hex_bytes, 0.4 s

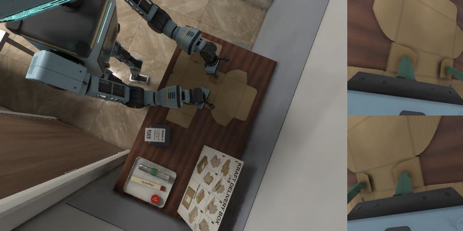R 206 1104 192, 43 90 5, -38 23 -89, 0. L 270 1103 346, 40 84 -38, -40 -21 -89, 0. Base. Camera 1127, 0 100 9, 100 0 0

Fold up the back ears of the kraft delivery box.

5DC5BE7C1800800800FF366D5C168F8076DF804FEE800800800
